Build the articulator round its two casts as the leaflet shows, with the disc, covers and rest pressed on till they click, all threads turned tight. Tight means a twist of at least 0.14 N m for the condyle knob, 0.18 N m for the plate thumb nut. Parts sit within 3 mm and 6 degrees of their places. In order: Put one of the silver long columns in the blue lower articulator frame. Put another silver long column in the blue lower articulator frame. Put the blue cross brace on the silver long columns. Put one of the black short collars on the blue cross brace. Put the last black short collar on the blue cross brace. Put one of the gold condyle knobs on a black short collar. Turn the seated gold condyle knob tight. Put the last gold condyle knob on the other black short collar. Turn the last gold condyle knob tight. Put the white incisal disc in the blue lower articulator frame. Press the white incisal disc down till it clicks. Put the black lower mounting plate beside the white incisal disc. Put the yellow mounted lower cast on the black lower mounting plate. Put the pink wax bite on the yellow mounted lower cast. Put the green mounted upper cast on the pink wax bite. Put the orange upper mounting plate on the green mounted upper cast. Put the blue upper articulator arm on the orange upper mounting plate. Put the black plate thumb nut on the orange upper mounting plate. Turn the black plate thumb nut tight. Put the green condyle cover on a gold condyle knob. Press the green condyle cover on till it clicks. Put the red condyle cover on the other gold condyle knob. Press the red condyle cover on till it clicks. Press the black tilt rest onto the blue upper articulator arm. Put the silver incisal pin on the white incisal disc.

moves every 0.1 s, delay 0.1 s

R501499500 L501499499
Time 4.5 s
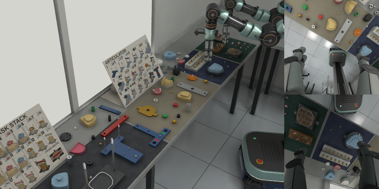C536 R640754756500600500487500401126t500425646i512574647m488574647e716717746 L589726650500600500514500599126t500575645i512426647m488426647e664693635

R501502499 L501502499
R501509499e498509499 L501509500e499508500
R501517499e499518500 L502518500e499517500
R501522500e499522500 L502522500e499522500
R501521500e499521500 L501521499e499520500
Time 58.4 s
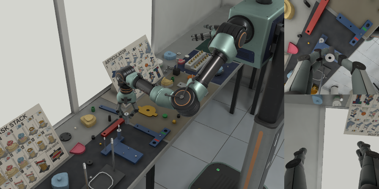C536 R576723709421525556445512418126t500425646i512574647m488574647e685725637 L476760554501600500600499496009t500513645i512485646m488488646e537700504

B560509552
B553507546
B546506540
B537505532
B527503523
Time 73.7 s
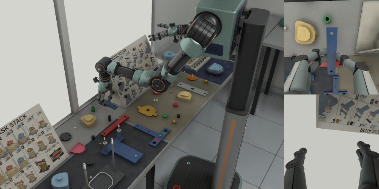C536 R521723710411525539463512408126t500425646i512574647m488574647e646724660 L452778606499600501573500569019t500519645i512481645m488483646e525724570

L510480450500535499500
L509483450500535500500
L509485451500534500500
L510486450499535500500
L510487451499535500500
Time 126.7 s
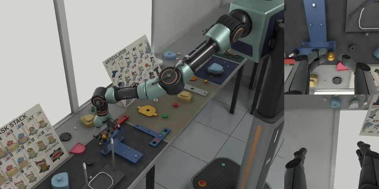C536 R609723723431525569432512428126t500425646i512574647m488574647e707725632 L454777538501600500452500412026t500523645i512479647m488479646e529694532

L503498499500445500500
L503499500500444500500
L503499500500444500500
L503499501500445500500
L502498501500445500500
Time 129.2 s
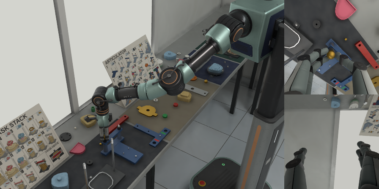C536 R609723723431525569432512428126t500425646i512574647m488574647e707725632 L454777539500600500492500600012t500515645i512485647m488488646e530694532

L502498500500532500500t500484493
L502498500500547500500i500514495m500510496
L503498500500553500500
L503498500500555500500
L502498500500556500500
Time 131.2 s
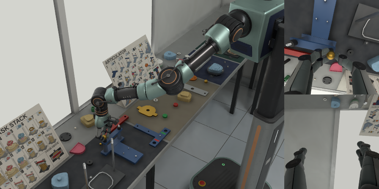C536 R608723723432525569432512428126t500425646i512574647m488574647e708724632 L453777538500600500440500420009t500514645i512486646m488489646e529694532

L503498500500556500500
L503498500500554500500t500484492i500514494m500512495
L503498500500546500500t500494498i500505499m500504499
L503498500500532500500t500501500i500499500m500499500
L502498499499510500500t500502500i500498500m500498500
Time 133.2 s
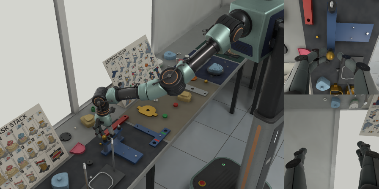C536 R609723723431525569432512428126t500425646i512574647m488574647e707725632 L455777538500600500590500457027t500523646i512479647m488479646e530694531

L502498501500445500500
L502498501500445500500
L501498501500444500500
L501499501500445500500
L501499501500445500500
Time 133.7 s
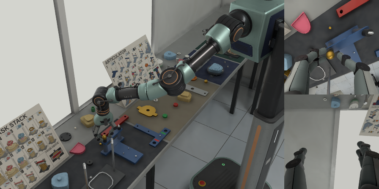C536 R609723723431525569432512428126t500425646i512574647m488574647e707725632 L455777539500600500584500555027t500523646i512479647m488479646e530694531

L500499501500445500500
L500498501500444500500
L500498501500446500500t500495500i500505500m500503501
L501498500500455500500t500494500i500506500m500504501
L501499500500467500500i500506500
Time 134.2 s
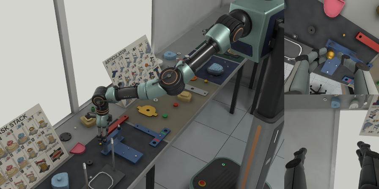C536 R609723723431525569432512428126t500425646i512574647m488574647e707725632 L454777539500600500503500600021t500519646i512482647m488480647e530694532

L501499499500483500500t500494500i500503500m500506500
L501499500500494500500t500494500i500500499m500506500
Lt500499500m500506500
L502498500m500506499
Lt500491496i500508498m500507497
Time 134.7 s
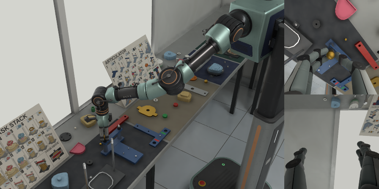C536 R609723723431525569432512428126t500425646i512574647m488574647e707725632 L454777539500600500488500599014t500516646i512483646m488487648e530694532

Lt500483493i500514496m500511495
L501498500500501500500t500481492i500514495m500511495
L502498500500507500500
L502498500500516500500m500511495
L502498500500532501500i500513495
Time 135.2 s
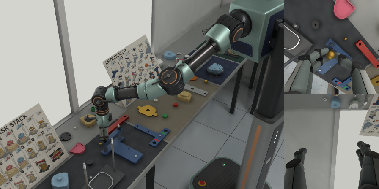C536 R609723723431525569432512428126t500425646i512574647m488574647e708725632 L454777539501600500499500600010t500513645i512485646m488488647e530694532

L503498499500546501500
L503498499500553500500
L502498499500555500500
L502498499500556500500t500481491i500515494m500513494
L502498499500555500500t500483492i500514495m500512495
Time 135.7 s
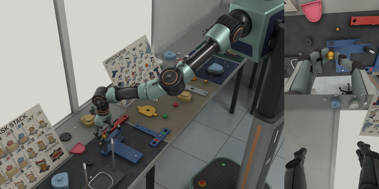C536 R609723723431525569432512428126t500425646i512574647m488574647e708725632 L455777539500600500580500560010t500513645i512485646m488488646e530694531

L502498499500556500500t500484492m500511495
L502498500501555500500
L502498500501555500500
L502498500500555500500t500483492m500513495
L502498500500557500500t500481491i500516494m500514494
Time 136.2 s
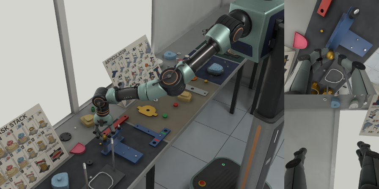C536 R608723723431525569432512428126t500425646i512574647m488574647e708725632 L454777538500600500593500463010t500513645i512485647m488487646e530694531

L502498500500556500500t500479489i500518492m500516493
L502498500500556500500t500478489i500519492m500517493
L502498501500555500500m500517492
L502498501500556500500
L502498501500556500500
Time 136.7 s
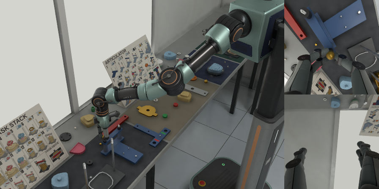C536 R608723723431525569432512428126t500425646i512574647m488574647e708725632 L454777538500600500517500401009t500513645i512485646m488488646e530694531

L502498501500556500500
L502498501500556500500
L503498501500555500500
L503498501500555500500
L503498501500556500500
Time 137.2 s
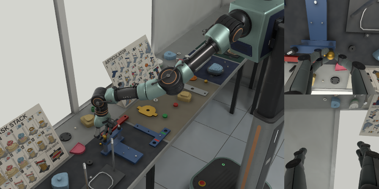C536 R608723723431525569432512428126t500425646i512574647m488574647e708724632 L453777538500600501425501434009t500513645i512486646m488488646e529694533

L503498500499555500500t500483492i500514495m500512495
L503498500499545500500t500494498i500505499m500504499
L503498500500531500500t500501500i500499500m500499500
L503498499500510500500t500502500i500498500m500498500
L503498499500489500500t500502499i500497499m500496499
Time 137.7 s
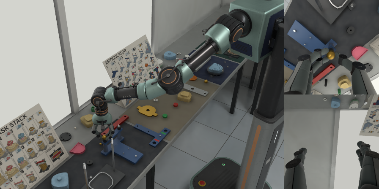C536 R609723723431525569432512428126t500425646i512574647m488574647e708724632 L453777539500600500400500494014t500516646i512484647m488487646e529694533

L502499498500468500500t500503499i500496500m500496500
L502499498500453500500t500506499i500495500m500493500
L502498499500446500500t500506499
L502498500500445500500t500503500
L502498500500445500500
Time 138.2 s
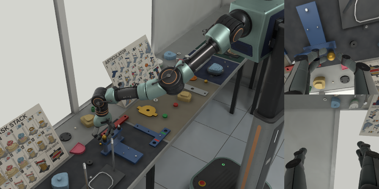C536 R609723723431525569432512428126t500425646i512574647m488574647e707725632 L454777538500600500436501424027t500523645i512479646m488480646e529694532

L502498500499445500500
L502498499499444500500
L503499500500445500500
L503499500500444500500
L503499500500446500500
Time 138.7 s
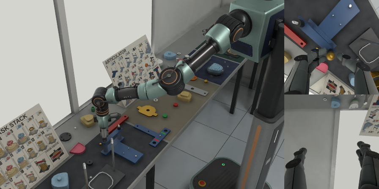C536 R609723723431525569432512428126t500425646i512574647m488574647e707725632 L454777538501600500532500405027t500523645i512479647m488479646e530694532

L502498501500446500500
L502498501500444500500
L502498501500444500500
L502499501500444500500
L502499501500444500500
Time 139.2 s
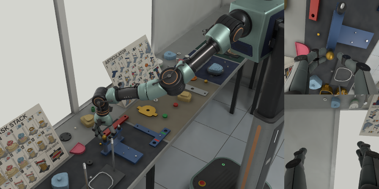C536 R609723723431525569432512428126t500425646i512574647m488574647e707725632 L455777538501600500597499476027t500523645i512479647m488479646e530694531

L502499502500444500500
L501498501499445500500
L501498501499444500500
L500498501500444500500
L500499501500445501500
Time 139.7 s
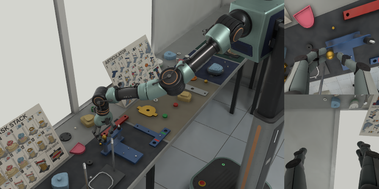C536 R609723723431525569432512428126t500425646i512574647m488574647e707725632 L455777539501600500571499570027t500523645i512479647m488479646e530694532

L500499500500444500500
L501499500500447500500t500496500i500504500m500503500
L501498500500456500500i500505500m500504500
L501498500499467500500t500496500m500504500
L501498500500482500500t500496500i500505500m500504500
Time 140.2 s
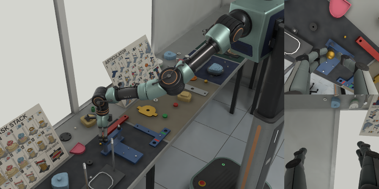C536 R609723723431525569432512428126t500425646i512574647m488574647e707725632 L454777539501600500494500600019t500519645i512483647m488482646e530694532

Lt500496500i500505500m500504500
L501498500500499500500t500496500i500500499m500504500
Lt500501500i500499499m500504500
Lt500501500i500499500m500504500
L501499500500502501500t500499500m500499500
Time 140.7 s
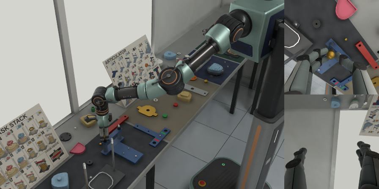C536 R609723723431525569432512428126t500425646i512574647m488574647e707725632 L454777539501600500488500599015t500517645i512483646m488487647e529694533

L502499500500507501500t500490497i500507498m500506498
L502498500500515500500t500483493i500513495m500511495
L502498500500532500500t500486494i500511496m500510496
L502498500500547500500t500485493i500512495m500511495
L502498499500555501500
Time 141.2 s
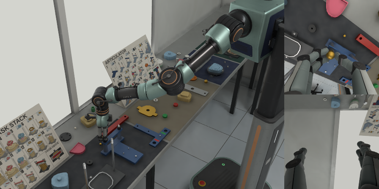C536 R608723723431525569432512428126t500425646i512574647m488574647e707725632 L454777539501600500531500595010t500514645i512484646m488488646e530694532

L502498499500556500500
L502498499500555500500i500511496m500510496
L502498500501555500500
L502498500501556500500
L502498500500556500500
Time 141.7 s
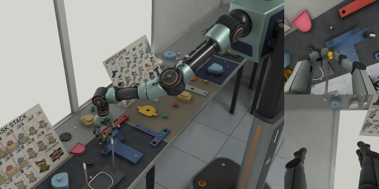C536 R608723723431525569432512428126t500425646i512574647m488574647e707725632 L455777538500600500597500523010t500514645i512485646m488488646e530694531

L502498500500556500500t500484492i500513495m500512495
L502498500501555500500t500482491i500515494m500514494
L502498500501555500500t500480489i500516493m500516493
L502498500500555500500
L502498501500556500500t500480490
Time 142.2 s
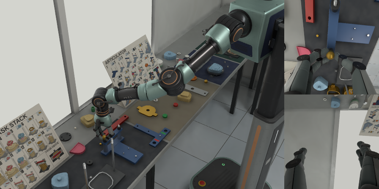C536 R608723723431525569432512428126t500425646i512574647m488574647e708725632 L454777538500600500571500429009t500513644i512485646m488488646e530694531

L502497501500556500500
L502497501500557500500
L502498501500556500500
L502498501500555500500
L503498501500555500500
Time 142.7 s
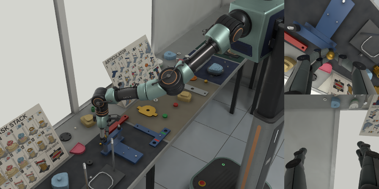C536 R608723723431525569432512428126t500425646i512574647m488574647e708725632 L453777538500600500476500403009t500513644i512485646m488488646e529694532

L503498500500555500500
L503498500500556500500
L503498500499557500500
L503498500499554500500t500485493i500512496m500512495
L503498500500544500500t500495498i500504499m500504499
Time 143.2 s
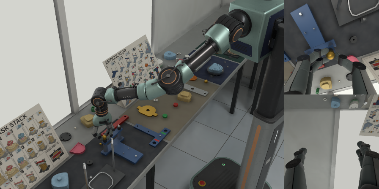C536 R608723723432525569432512428126t500425646i512574647m488574647e708724632 L453777539500600500405500469009t500513645i512485646m488489646e529694533

L503498500500531500500t500501500i500499500m500499500
L503498499499510500500t500502500i500498500m500498500
L503498498499489500500t500502500i500497500m500496500
L502498498500468500500t500503499i500496500m500495500
L502498498500453500500t500504499m500493500
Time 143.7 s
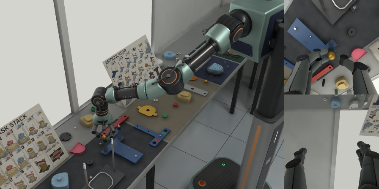C536 R609723723431525569432512428126t500425646i512574647m488574647e708725632 L454777538500600500404500472018t500518645i512482646m488485646e529694533

L502498499500447500500t500505500
L502499500500445500500t500503501i500498501
L502499500500444500500m500498501
L502498500500445500500
L502498499500444500500
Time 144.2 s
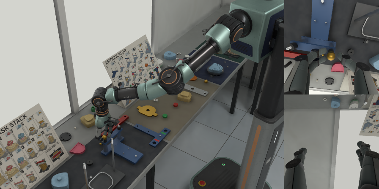C536 R609723723431525569432512428126t500425646i512574647m488574647e707725632 L454777538500600500472500404026t500522645i512479647m488479647e529694532

L503499499500446500500
L503499500500446500500
L503498501500444500500
L503498501500444500500
L502498501500444500500
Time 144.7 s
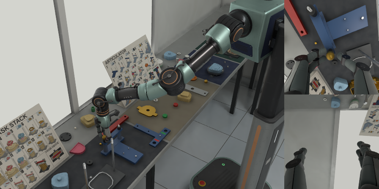C536 R609723723431525569432512428126t500425646i512574647m488574647e707725632 L455777538500600500566500425026t500522646i512479647m488479647e530694531

L502499501500444500500
L502499501500445500500
L502499501500445500500
L501498501500444500500
L501498501500445500500
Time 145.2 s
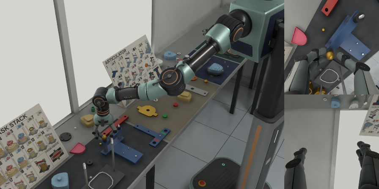C536 R609723723431525569432512428126t500425646i512574647m488574647e707725632 L455777538500600500599500517026t500522646i512479647m488479647e530694531

L501499502500444500500
L501499502500444500500
L500498501500444500500
L500498500500445500500
L501498500500446500500t500496500i500505500m500505500
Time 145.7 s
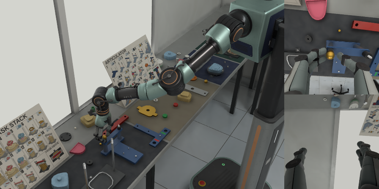C536 R609723723431525569432512428126t500425646i512574647m488574647e707725632 L454777539500600501538499592026t500522646i512479647m488479647e530694532

L501499500499455500500t500495500i500506500m500506500
L500498500499467500500t500495500i500506500m500506500
L501499500500482500500t500495500i500506500m500506500
Lt500495500i500501500m500506500
Lt500495500i500500499m500506500
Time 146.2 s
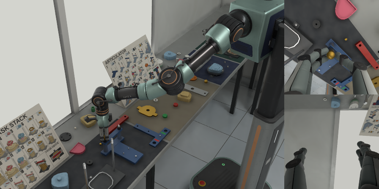C536 R609723723431525569432512428126t500425646i512574647m488574647e707725632 L454777539501600500488500599013t500516646i512484647m488486647e530694533

Lt500498499i500503499m500502499
L502498500500501500500t500490495i500511496m500508496
L502499500500507500500t500482491i500517494m500514493
L502498500500515500500t500479490i500519493m500516493
L502498500500529500500t500478489i500519492m500516493
L502498500500542501500
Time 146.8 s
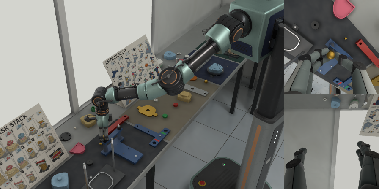C536 R608723723431525569432512428126t500425646i512574647m488574647e708725632 L454777539501600500504500600009t500514645i512486647m488489646e530694533

L503498500501547501500
L503498500501549500500
L502498500500548500500t500480489
L502498500500549500500t500477488i500521491m500517492
L502497500500548500500t500475486i500523490m500520491
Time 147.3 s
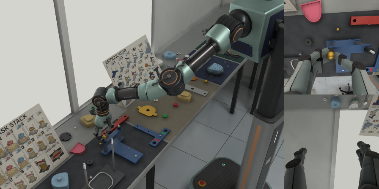C536 R608723723431525569432512428126t500425646i512574647m488574647e708725632 L455777539500600500579500561009t500513645i512486647m488489646e530694531

L502497500500548500500t500477488i500521491m500518492
L502498500500549500500t500475486i500523490m500520491
L502498500501549500500t500474485i500524489m500521490
L503497500501549500500
L502497500500548500500
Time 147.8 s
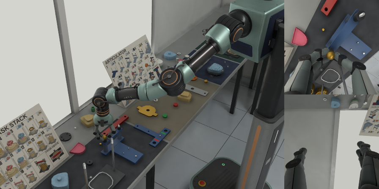C536 R608723723431525569432512428126t500425646i512574647m488574647e708725632 L454777538500600500597500477009t500513645i512486647m488489646e530694531

L502498500500545500500
L502498500500539500500
L503497501500532500500
L503497501500525500500
L503498500500521499500
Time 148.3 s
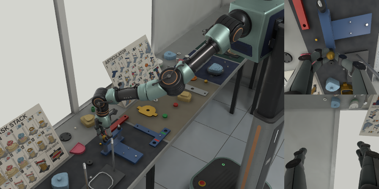C536 R608723723431525569432512428126t500425646i512574647m488574647e708725632 L454777538500600501558501419009t500513645i512486647m488489646e530694531

L503499500499521499500
L503498500499522500500
L503498500500521500500
L503498500500515500500
L503498500500509500500
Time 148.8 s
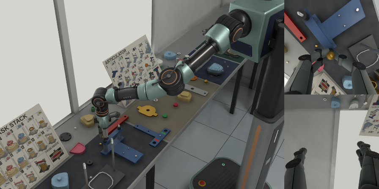C536 R608723723431525569432512428126t500425646i512574647m488574647e708724632 L454777538500600500524500403009t500513645i512486647m488489646e530694532

L502498500500497500500
hold
hold
hold
hold
L503499500499504500500t500479489i500519491m500517492
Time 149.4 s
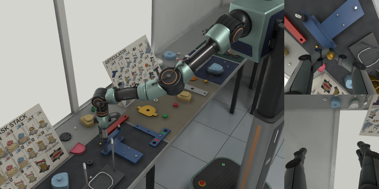C536 R609723723431525569432512428126t500425646i512574647m488574647e708725632 L454777538500600501525501403008t500513645i512486647m488489646e530694532

L503499500499509500500t500481491i500517493m500514494
L503500500499513500500
L503500500499516500500t500479489i500520491m500516492
L503500500500520500500t500476487i500522490m500518491
L502500499500523500500t500473485i500524489m500520490
